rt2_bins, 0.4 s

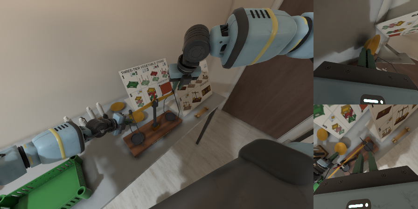R 521 -280 298, 41 -9 -91, -23 -97 -1, 15. L 627 -48 48, 40 -73 -56, 27 -48 83, 3. Base. Camera 177 -33 552, 69 -29 -66, -39 -92 0

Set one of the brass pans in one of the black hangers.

0 120 130 130 128 128 128 221 128 154 178 128 128 128 255 128 128 128
